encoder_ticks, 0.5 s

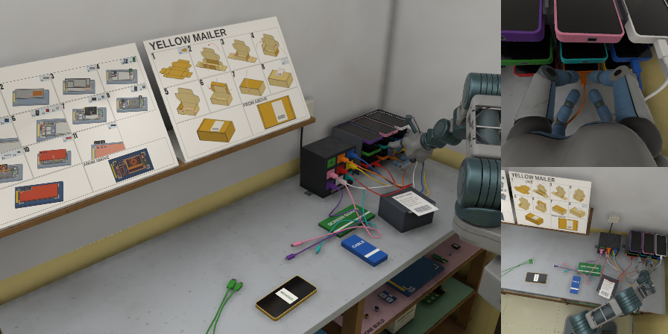R joints 82 63 51 92 -29 -4 93, -299 -625 61, -21 -73 -65, -70 57 -42, 32, tips 0 -25 157, 25 0 158, 0 26 157, -26 0 157. Torso joints 578. Base. Camera 1111 219 854, -57 -67 -47, -76 65 -1
2984,2767,2624,3094,1715,2001,3107,32,0,-25,157,25,0,158,0,26,157,-26,0,157,578,0,0,2048

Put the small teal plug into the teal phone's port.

2977,2787,2567,3130,1735,2059,3101,32,0,-25,158,25,0,158,0,26,157,-26,0,157,578,0,0,2048
